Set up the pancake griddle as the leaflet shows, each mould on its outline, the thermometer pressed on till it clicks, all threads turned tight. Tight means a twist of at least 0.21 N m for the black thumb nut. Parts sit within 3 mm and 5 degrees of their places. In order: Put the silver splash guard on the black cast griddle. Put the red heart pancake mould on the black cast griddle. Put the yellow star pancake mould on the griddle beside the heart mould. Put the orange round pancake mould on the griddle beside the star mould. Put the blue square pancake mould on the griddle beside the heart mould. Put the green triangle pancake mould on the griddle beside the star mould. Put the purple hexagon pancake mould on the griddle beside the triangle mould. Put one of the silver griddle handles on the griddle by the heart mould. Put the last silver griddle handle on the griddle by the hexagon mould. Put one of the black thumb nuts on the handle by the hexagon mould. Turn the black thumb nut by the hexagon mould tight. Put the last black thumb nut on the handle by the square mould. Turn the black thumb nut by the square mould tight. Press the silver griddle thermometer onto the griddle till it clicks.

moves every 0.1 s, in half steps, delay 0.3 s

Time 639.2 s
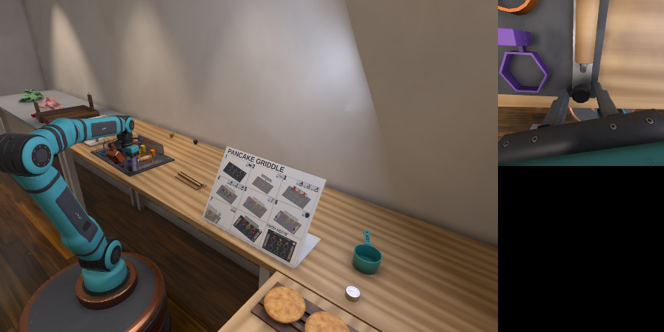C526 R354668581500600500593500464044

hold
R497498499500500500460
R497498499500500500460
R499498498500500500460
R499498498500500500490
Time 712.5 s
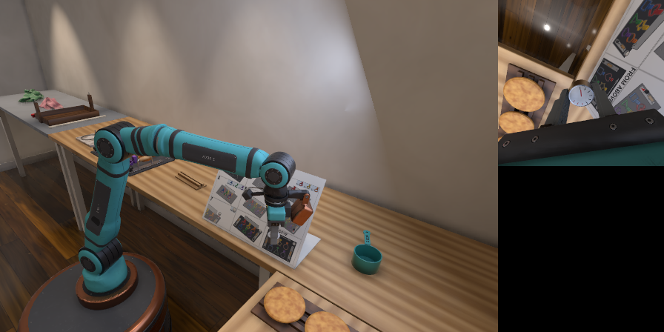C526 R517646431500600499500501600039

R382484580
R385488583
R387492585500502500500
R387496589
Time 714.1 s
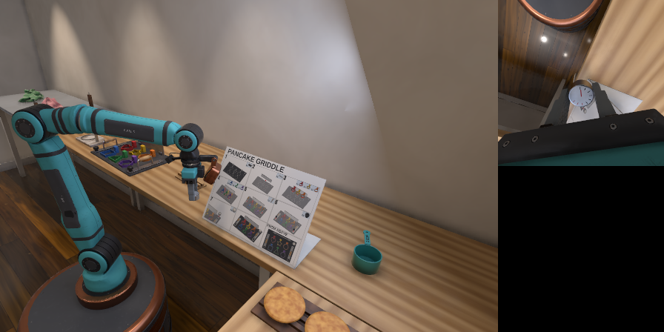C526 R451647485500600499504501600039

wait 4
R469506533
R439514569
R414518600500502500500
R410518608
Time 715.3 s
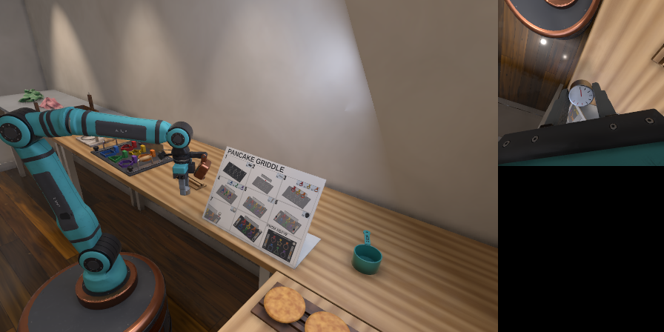C526 R437650503500600499505501600039

R427514620504502502500
R431514622
R435510626
R438510628
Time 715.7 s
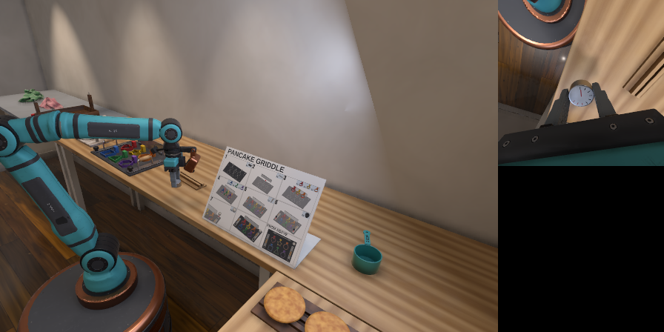C526 R424653523501600499506501600039

R440508630502502502500
R444508632
R449506634
R451506636
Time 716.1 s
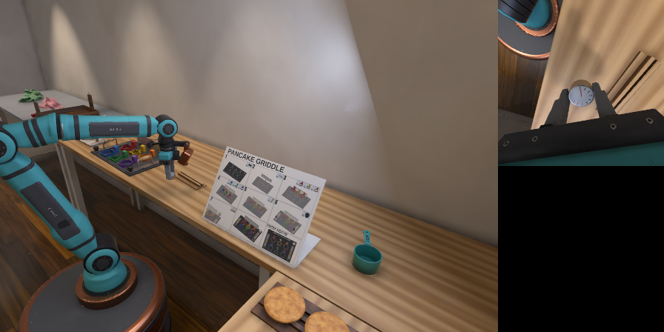C526 R413655545500600499507501600039

R454504636
R456504638
R458504637
R460504637
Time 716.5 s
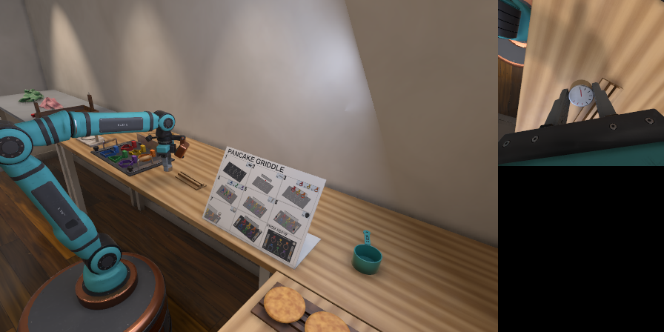C526 R405657567500600499507501600039

R458504637
R458502637
R458502637
R460504635502502500500
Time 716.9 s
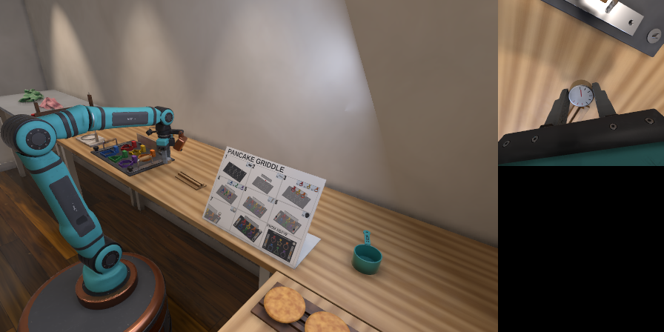C526 R398658590500600499507501600039

R463510627
R466518611
R478530574
R487538539
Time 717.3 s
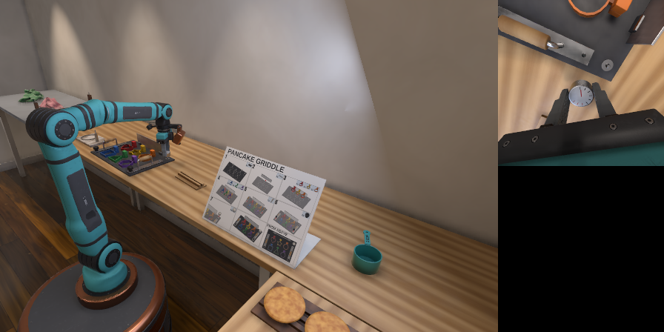C526 R392659613501600499508501600039

R497530512
hold
hold
hold
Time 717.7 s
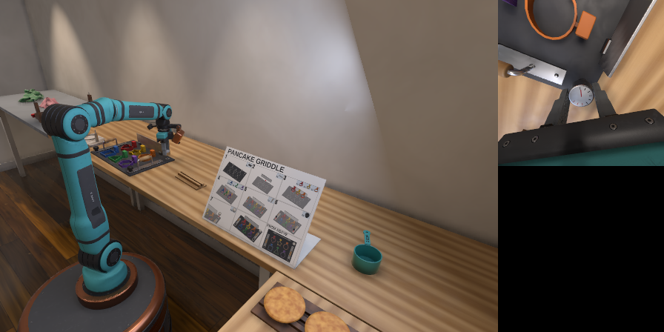C526 R389664623500600500508500600039

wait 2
R502500498
R504502498500500502500
R504508498
R502510498
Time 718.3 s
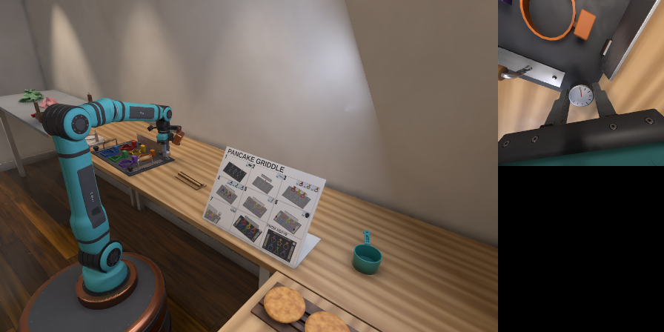C526 R389665623500600500508500600039

R500510498
R500508498
R500510498
R500512498
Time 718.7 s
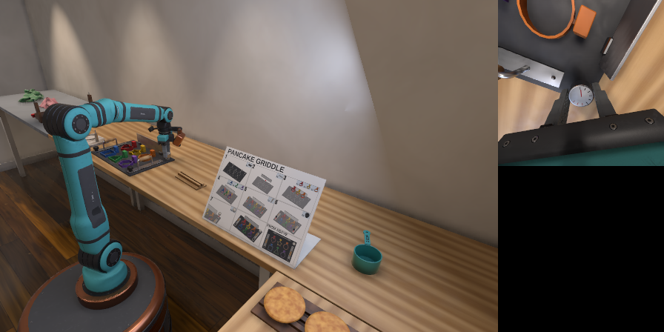C526 R389667623499600500508500600039

R500516498
R500518498
hold
hold
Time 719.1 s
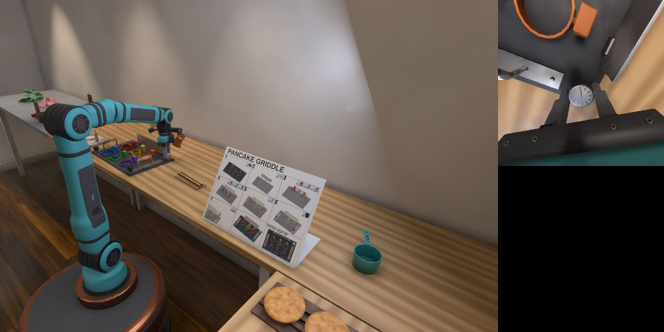C526 R389668623499600500508500600039

R500506498
R500500498
R500496498
R500494498
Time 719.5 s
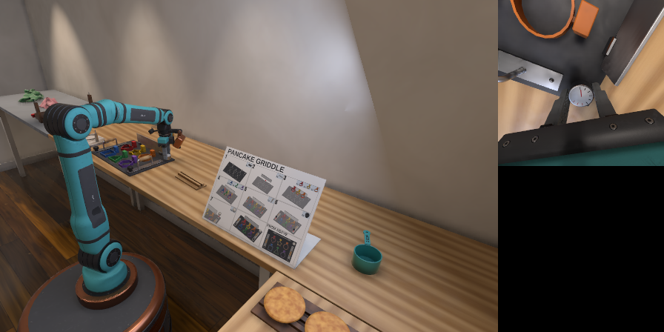C526 R389670623499600500508500600039

hold
hold
R500494498500500500518
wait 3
R500494498
R500472498
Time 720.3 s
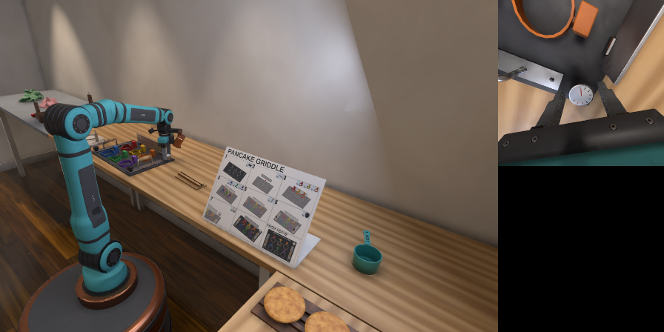C526 R389669623499600500508500600057

R500444498500498498500
R494410496500492494500
R487388493501486488500
R479376489501476480500
R475378485501470474500
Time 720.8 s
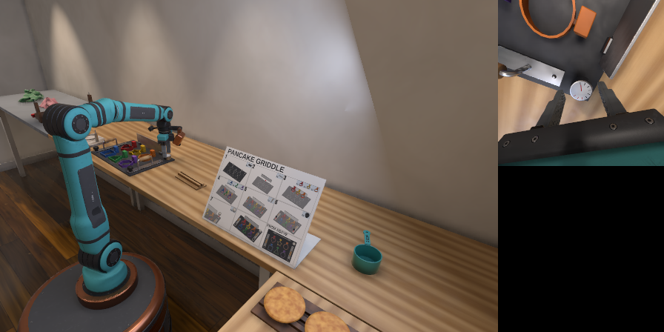C526 R389662623500600500507500600057

R472398484502466470500
R473422485503466470500
R471450485505466470500
R471470488506466471500
